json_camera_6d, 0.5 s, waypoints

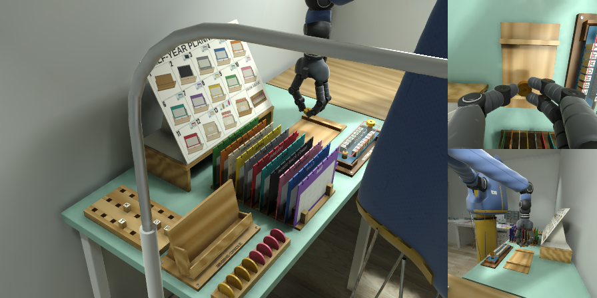R 269 -133 1545, -1 83 56, 77 36 -52, 14, tips 0 -18 175, 15 19 177, -15 17 177. Base. Camera 856, 0 -83 -56
{"arm": {"position": [0.269, -0.133, 1.545], "rotation": [0.634, -0.430, 0.643, 0.774, 0.364, -0.519], "gripper": 0.014, "thumb": [0.000, -0.018, 0.175], "index": [0.015, 0.019, 0.177], "middle": [-0.015, 0.017, 0.177]}, "base": [0.000, 0.000, 0.000]}

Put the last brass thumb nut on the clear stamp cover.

{"arm": {"position": [0.352, -0.065, 1.419], "rotation": [0.348, -0.519, 0.781, 0.938, 0.192, -0.290], "gripper": 0.000, "thumb": [0.000, -0.002, 0.168], "index": [0.015, 0.005, 0.172], "middle": [-0.015, 0.003, 0.172]}, "base": [0.000, 0.000, 0.000]}
